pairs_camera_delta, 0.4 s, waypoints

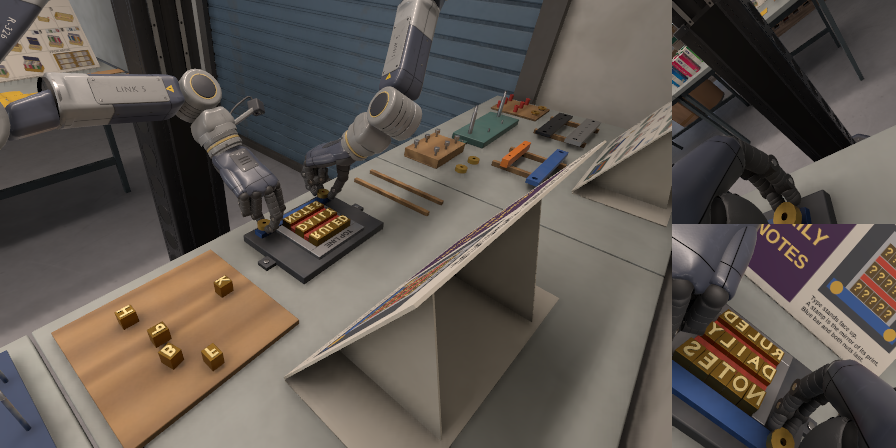R -129 -7 699, 3 83 56, 77 34 -53, 15, tips 17 32 124, 23 61 125, 6 64 126, -10 43 56, -22 42 51. L -23 -68 795, -12 78 62, 86 39 -32, 16, tips 15 -32 124, 24 -61 125, 7 -65 126, -10 -42 56, -22 -42 51. Base. Camera 1305, 5 -81 -59

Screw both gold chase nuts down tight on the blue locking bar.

R: position x=-2 y=+1 z=-1 rotation rx=-1.4 ry=+18.0 rz=+13.6 grip=-15 thumb thumb_x=-2 thumb_y=+7 thumb_z=-2 index index_x=+0 index_y=-4 index_z=-1 middle middle_x=+0 middle_y=-10 middle_z=-5 ring ring_x=+0 ring_y=+0 ring_z=+0 little little_x=+1 little_y=-1 little_z=+1 | L: position x=-1 y=+2 z=-4 rotation rx=-1.0 ry=+17.5 rz=+13.0 grip=-15 thumb thumb_x=-3 thumb_y=-10 thumb_z=-3 index index_x=-1 index_y=+4 index_z=-1 middle middle_x=-1 middle_y=+8 middle_z=-3 ring ring_x=+0 ring_y=-1 ring_z=+0 little little_x=+1 little_y=+0 little_z=+1 | base forward=+0 left=+0 turn_left=+0.0
